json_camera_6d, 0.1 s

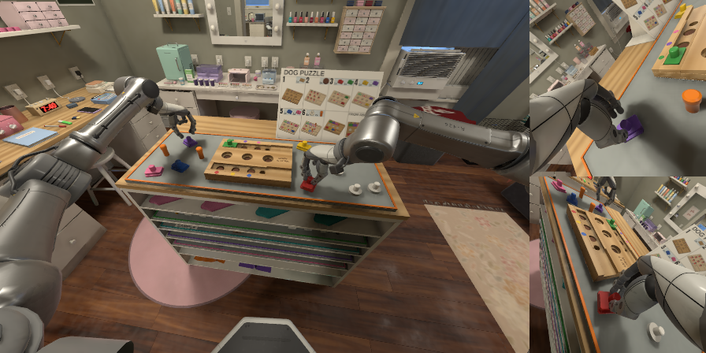R 148 6 568, -2 69 72, -53 -62 58, 11, tips 16 37 134, 26 64 135, 7 64 135, -11 44 67. L -337 -187 760, 2 69 72, -64 56 -52, 31, tips 15 -27 134, 26 -74 135, 6 -74 135, -11 -43 72. Camera 1326, 0 -71 -70
{"right": {"position": [0.148, 0.006, 0.568], "rotation": [-0.850, 0.367, -0.379, -0.527, -0.625, 0.576], "gripper": 0.011, "thumb": [0.016, 0.037, 0.134], "index": [0.026, 0.064, 0.135], "middle": [0.007, 0.064, 0.135], "ring": [-0.011, 0.044, 0.067]}, "left": {"position": [-0.337, -0.187, 0.760], "rotation": [0.765, 0.453, -0.459, -0.644, 0.562, -0.519], "gripper": 0.031, "thumb": [0.015, -0.027, 0.134], "index": [0.026, -0.074, 0.135], "middle": [0.006, -0.074, 0.135], "ring": [-0.011, -0.043, 0.072]}}

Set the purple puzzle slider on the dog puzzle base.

{"right": {"position": [0.144, -0.006, 0.559], "rotation": [-0.913, 0.284, -0.294, -0.409, -0.668, 0.622], "gripper": 0.000, "thumb": [0.017, 0.051, 0.130], "index": [0.025, 0.057, 0.133], "middle": [0.007, 0.056, 0.132], "ring": [-0.011, 0.044, 0.064]}, "left": {"position": [-0.337, -0.187, 0.760], "rotation": [0.765, 0.452, -0.459, -0.644, 0.562, -0.519], "gripper": 0.031, "thumb": [0.015, -0.027, 0.134], "index": [0.025, -0.074, 0.136], "middle": [0.007, -0.075, 0.135], "ring": [-0.011, -0.043, 0.072]}}
